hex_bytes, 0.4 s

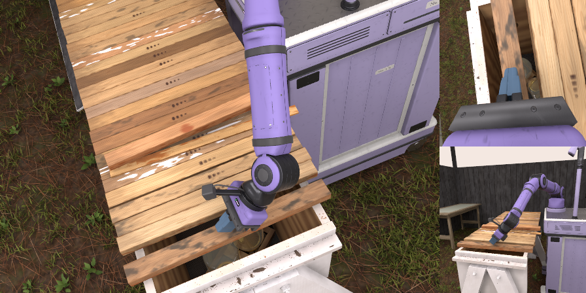R -117 936 433, -63 75 -23, -35 -1 94, 0. Camera 1281, -11 82 56, 99 14 0

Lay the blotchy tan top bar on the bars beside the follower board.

84C8397A87FC7FE80388C
